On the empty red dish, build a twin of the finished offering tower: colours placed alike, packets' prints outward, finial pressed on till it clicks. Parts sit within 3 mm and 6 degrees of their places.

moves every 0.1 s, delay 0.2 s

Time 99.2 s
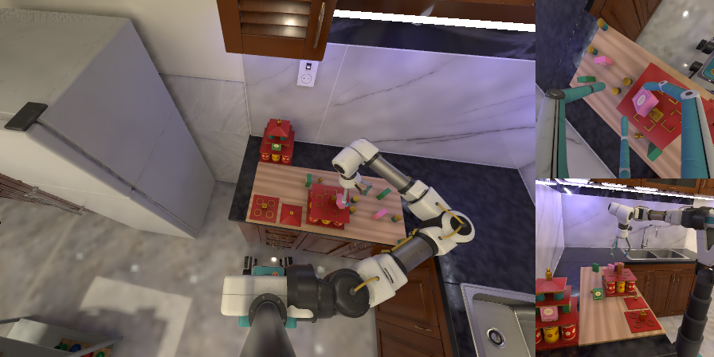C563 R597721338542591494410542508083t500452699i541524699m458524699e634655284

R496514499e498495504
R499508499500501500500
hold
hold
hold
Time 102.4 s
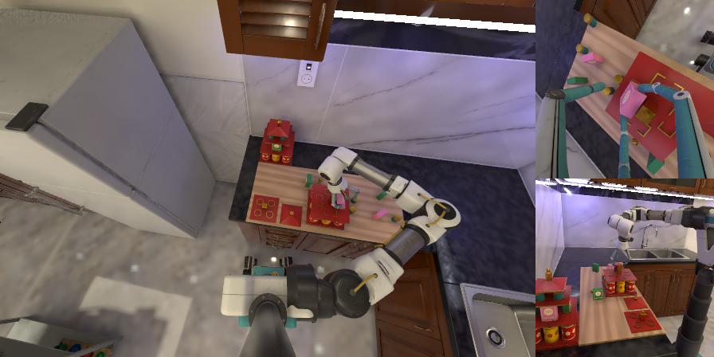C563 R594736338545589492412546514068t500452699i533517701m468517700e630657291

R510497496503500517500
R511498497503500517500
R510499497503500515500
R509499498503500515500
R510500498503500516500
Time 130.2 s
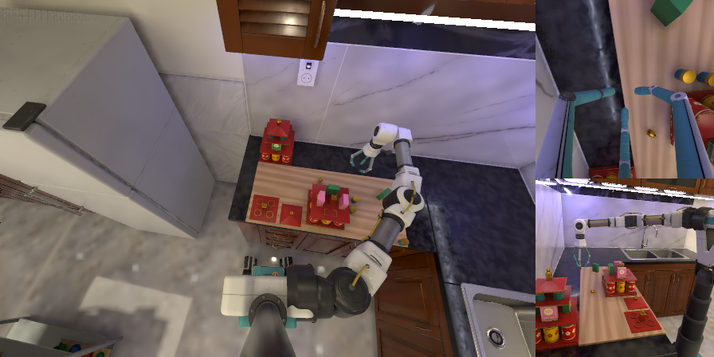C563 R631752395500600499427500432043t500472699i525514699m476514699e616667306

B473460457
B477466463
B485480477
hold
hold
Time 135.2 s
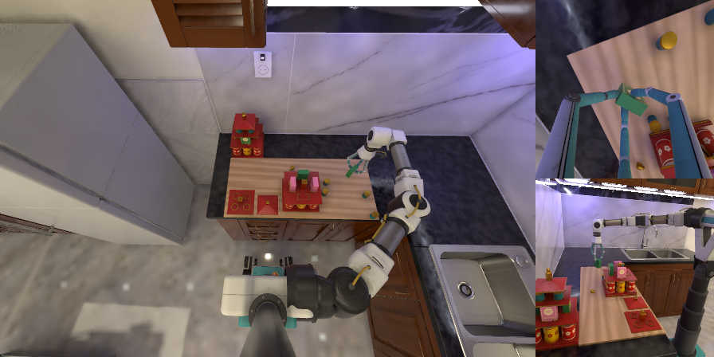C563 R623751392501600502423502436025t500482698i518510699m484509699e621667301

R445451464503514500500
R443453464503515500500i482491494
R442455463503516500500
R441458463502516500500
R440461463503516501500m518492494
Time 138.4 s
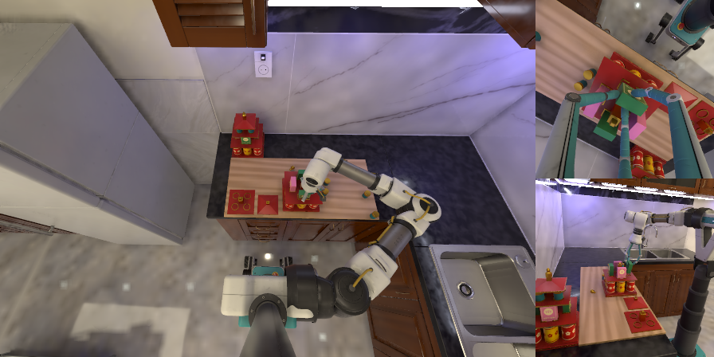C563 R549733346507599515400507501025t500483698i517511699m484510699e624664299

R499505499
R498504499500499500500
R497503498
R497502498498499501500
R499501501494500503500
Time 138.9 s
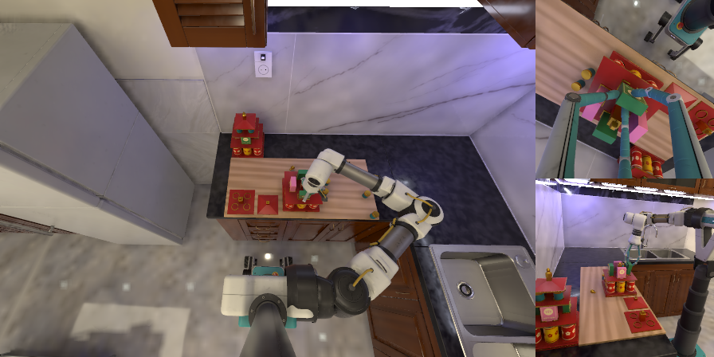C563 R550736346505599515400505500025t500483698i517511699m484510699e626665296

R501502506490500505500
R503503509488500506500
R504504509489499506500e501500499
Re501501498
R501500502497500502500i480493493m518494493
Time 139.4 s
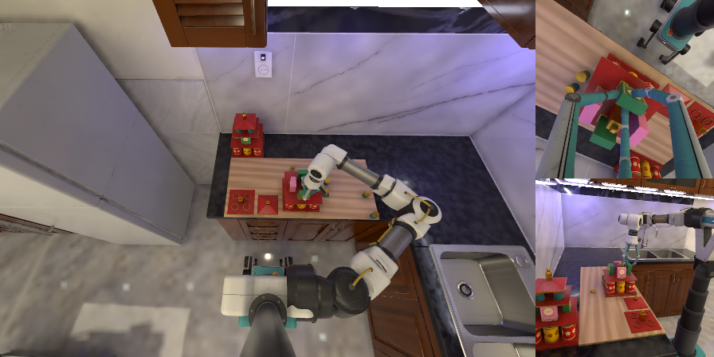C563 R550737347500600505400500499025t500483698i517511699m484510699e625666297

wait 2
Ri481492493m520493493
hold
R499499499500500500500t500504499i490496497m510496497
Rt500499500i499500500m499500500
R499498499i501500500
Rt500499500i501501500m499501500
R499497499t500498500i501501500m499501500
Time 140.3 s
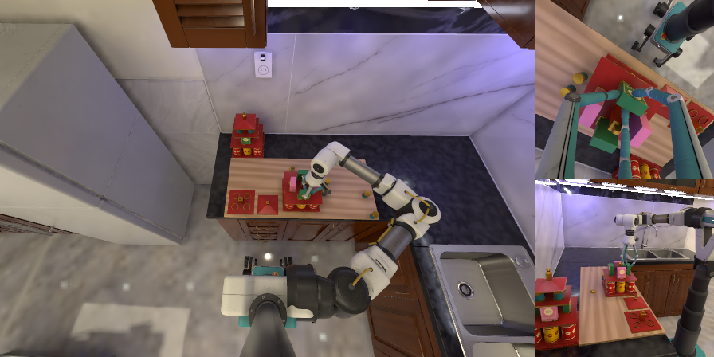C563 R551738348497600500400497499028t500482698i519512700m482511699e625667297

R499495499t500497500i502501500m498501500
R498488499t500494501i504502500m496502500
R498477499t500494501i503501500m496502500
R497468499500499500500t500495501i502500500
R496463499500498500500
R486468499500495500500
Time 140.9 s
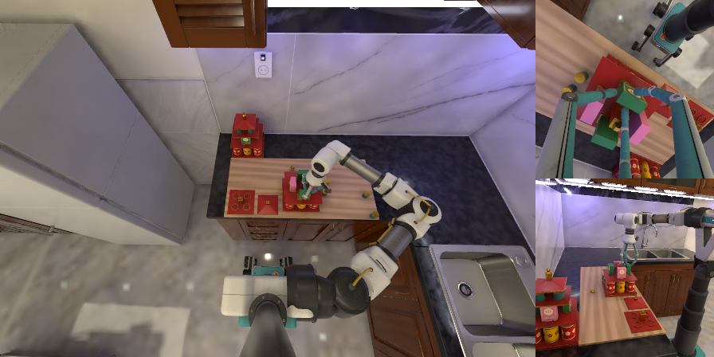C563 R551735348497600500400497499038t500476699i523514700m478513699e625665297

R472479500500492499500m499500500
R454491501500488499500e475497530
R438501502500485499500e464500539
R429508502500481499500
R425512502501479499500
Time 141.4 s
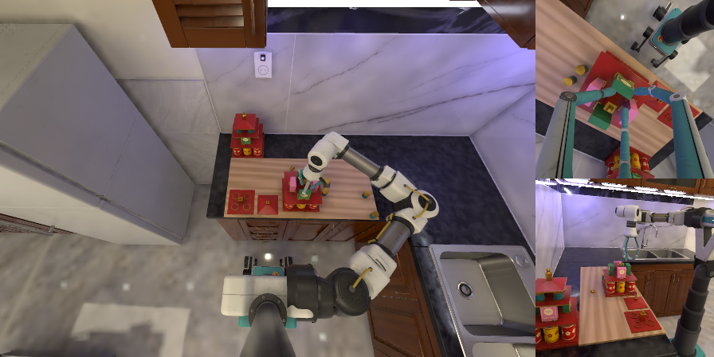C563 R544724349497600500400497491041t500473700i523514700m476514699e620662303

R425516502501477499500
R426519501501476500500
R427522501501475500500
R429524501501475500500
R429527502501475500500
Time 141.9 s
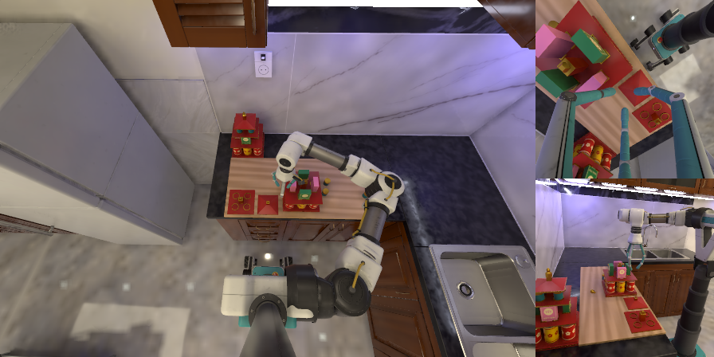C563 R515729350499600500407499463041t500473700i523514700m476514699e599664321

R430530502501476500500
R432534501501476500500
R433536501501477500500
R436539501501478500500
R439541501501481500500
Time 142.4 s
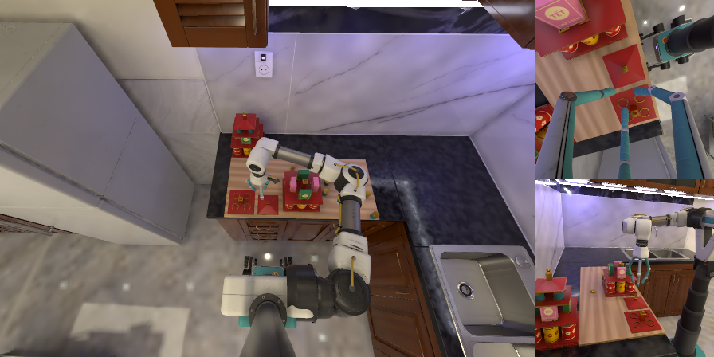C563 R488741351500600499426499433041t500473700i523514700m476514699e574670331

R448538501501484500500
R460532500501489500500
R474521500501493500500
R487511500
hold
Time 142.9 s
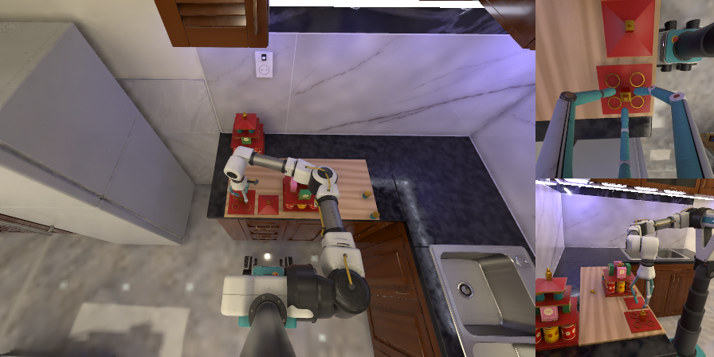C563 R465757352501600499446500416041t500473700i523514700m476514699e551677333

hold
hold
R499510497500500501500t500498500i501501500m499500500
R498520496
R499527496t500499500
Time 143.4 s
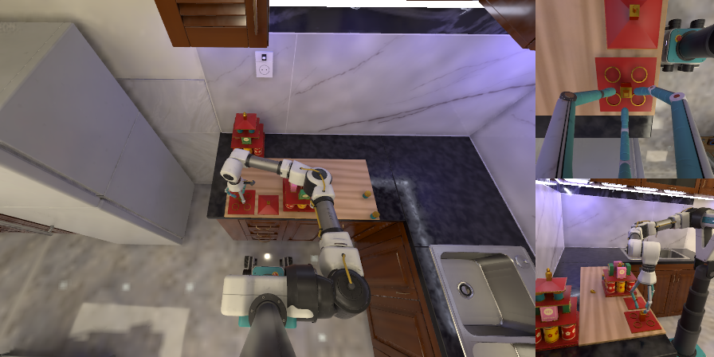C563 R462760352500600500448500415041t500473700i523514700m476514699e548679332

R499526498i501500500
R499520499
R499512499
R499506499
hold
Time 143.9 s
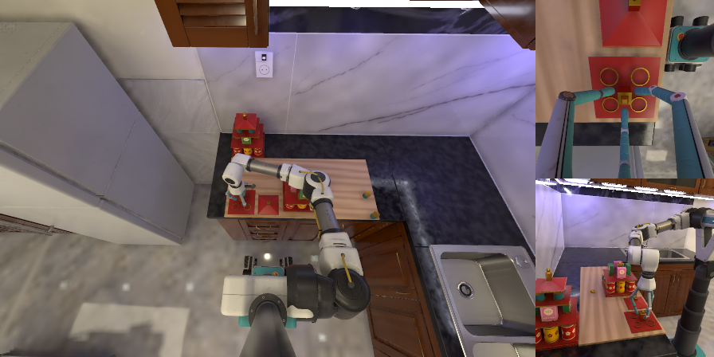C563 R462769351500600500448500415044t500471700i524514700m475514699e548683331

R499500499
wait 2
R499500499t500505500i495497500m504498500
hold
R499501499t500505500i495497500m504498500
Rt500505500i495497500m504498500
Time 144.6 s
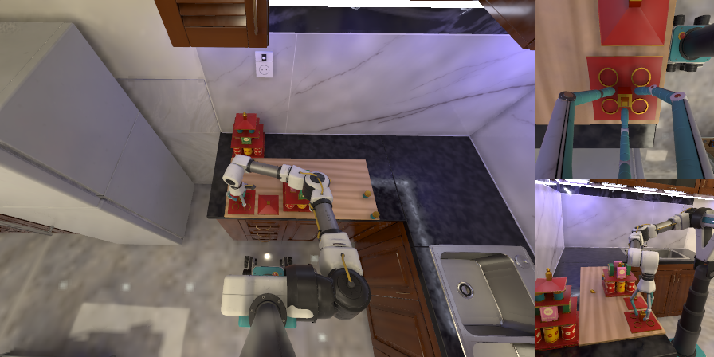C563 R462770352500600500448500415042t500473700i524514700m476514699e548684331

Rt500505500i495497500m504498500
Rt500505500i499500500m504498500
Rt500500499m504498500
Rm504498500
Rm503498500
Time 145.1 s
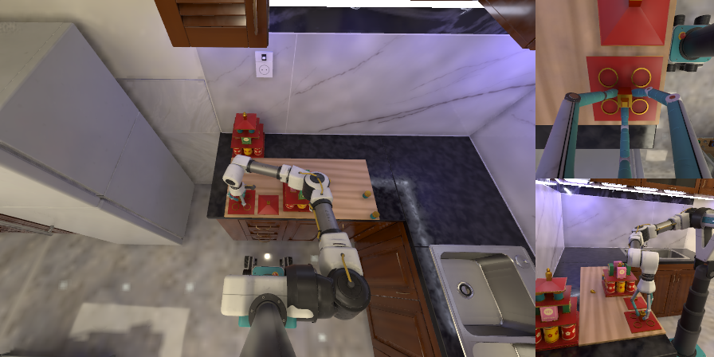C563 R462771352500600500448500415028t500480700i518511700m483510699e548684331

Rm504498500
Rt500502499i496497498m502498499
Rt500506498i490494496m507496497
Rt500509497i487492495m511494495
R499497499t500509498i489492496m511494496
R499487499
R500475499
R503457499m509495497
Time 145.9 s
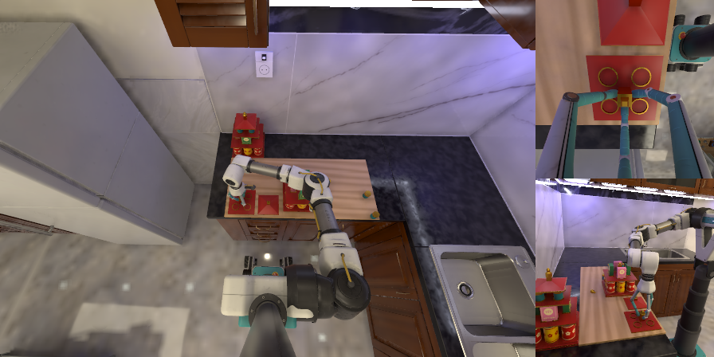C563 R462771351500600500448500415023t500480698i516510699m488507698e548684330

R508444500
R519436502t500510497i488491496m510495496
R531435503t500511496i486489495m512494495
R542438504t500512496i484488494m514493494
R550442505m513492495
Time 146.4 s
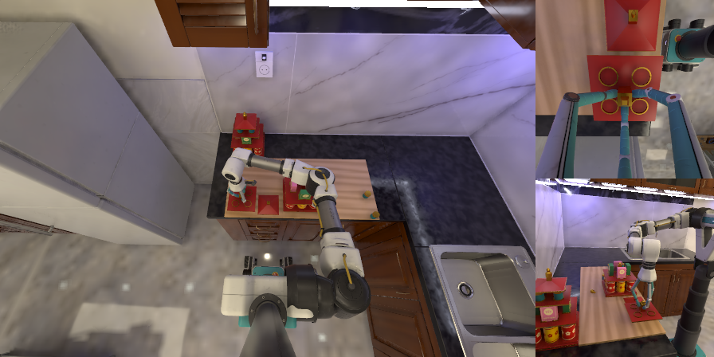C563 R465755352499600500448500415022t500480699i516510699m488506698e552676333

R556447506
R560451507
R563456507
R565460507
R567464508
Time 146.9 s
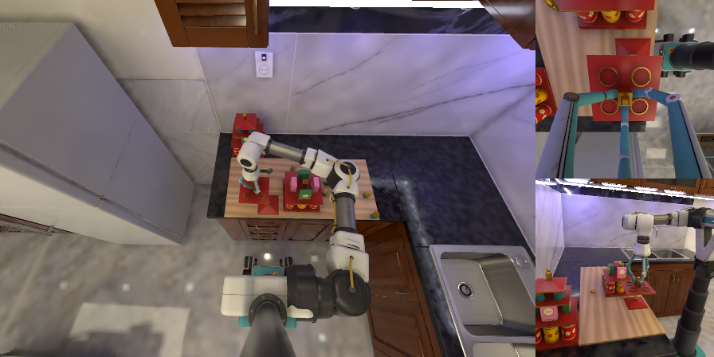C563 R484732354499600501448500415021t500481698i516510699m489506698e571665332

R568467508
R570471508i485487494m513493495
R571475508
R573480508
R573486508e551492465
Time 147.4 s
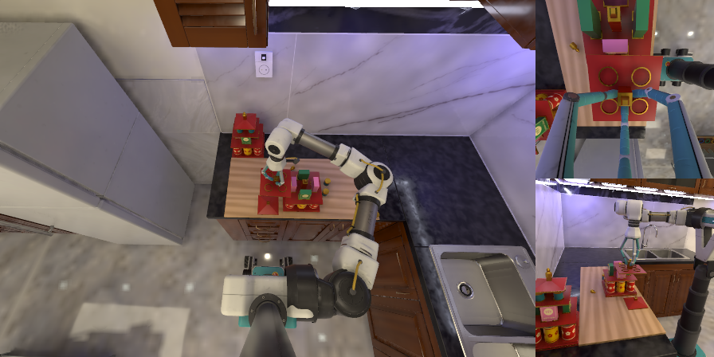C563 R512718358499600500448500415021t500481698i516510699m489506698e594658325

R568495508
R560505507
R542514505
R526518503
R511514501
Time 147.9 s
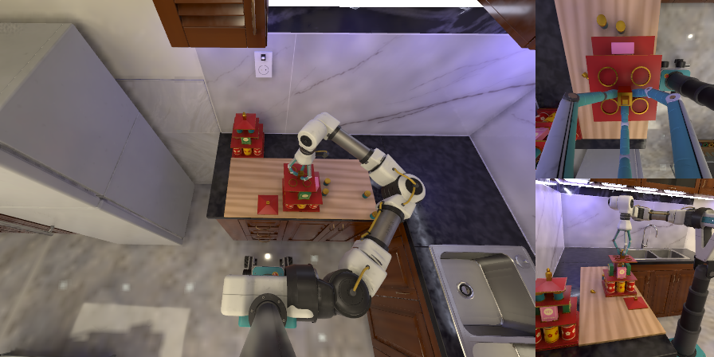C563 R540714362499600500448500415021t500481698i517510699m490506698e612655312

hold
hold
hold
hold
R497501498500500497500
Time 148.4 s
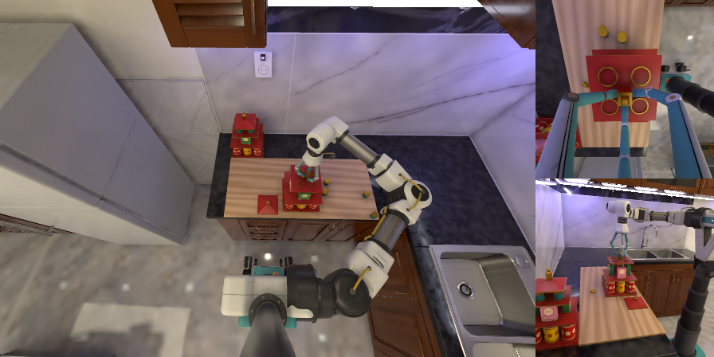C563 R547719363500600500448500415021t500481698i517510699m490506698e616658308

R495504498499501495500
R495506499
R496506499
R498505499
R499506498i484486494m511493496
R499507498
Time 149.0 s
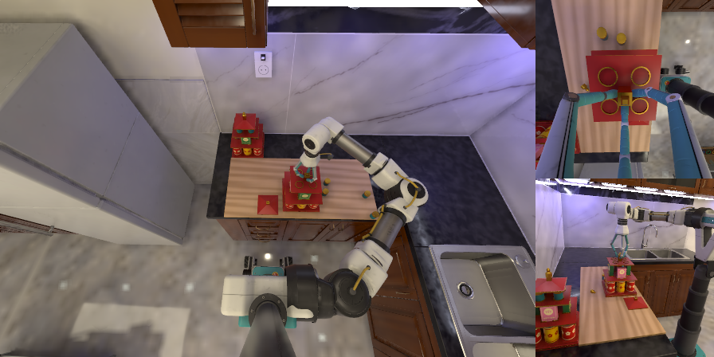C563 R546721363504600499447501415021t500481698i517510699m490506698e614658310

R499508499
R499507499
R499505499
R499503499
hold
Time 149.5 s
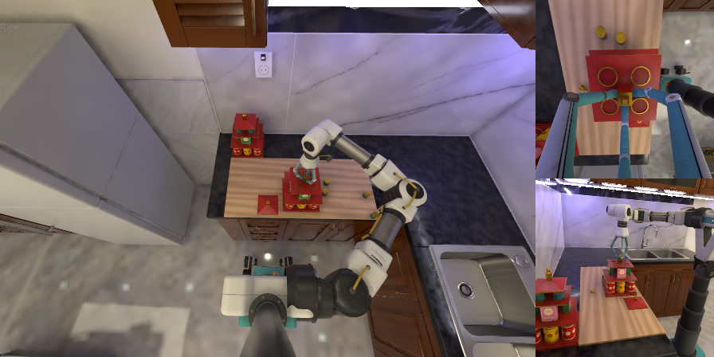C563 R546724362504600499447501415021t500481698i517509699m490506698e614659310

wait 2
Rt500506498i492493497m505497498
R499498499t500500501i500500501m500500501
Rt500499500i501500500m499500500
Rt500499500i501501500m499501500
Rt500498499i502500499m498501499
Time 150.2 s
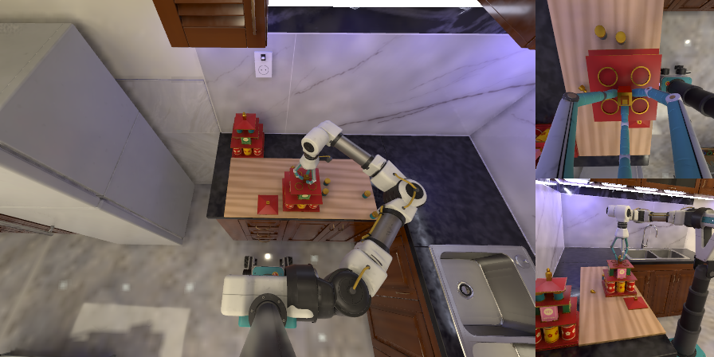C563 R546725363504600499447501415024t500479699i518510700m488507699e614660310

R499498499t500498500i502501500m498501500
R499496499t500491501i508504500m488506501
R499492499t500488501i509506500m485508501
R498482499t500492501m488507501
R499472499i503502500m494504500
R499464499500497500500
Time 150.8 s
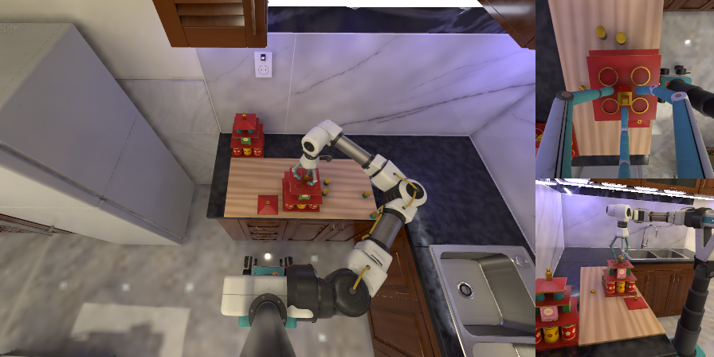C563 R546724363504600499447501415049t500467699i527516700m475514699e614659310

R502464500499494500500
R512472505499489500500
R524483510499484501500
R538495517500477501500
R548505520500471502500
